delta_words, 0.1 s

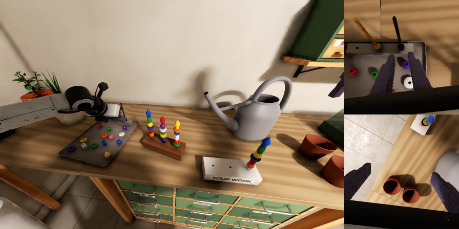R 418 115 192, 0 100 0, -24 0 97, 128. L -271 366 477, 5 78 62, 100 0 -8, 28. Base. Head 6 35. Camera 443, 0 57 82, 100 0 0

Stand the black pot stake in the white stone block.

R right 0 L right 3 down 7 away 21 tipaway 0 B500500500
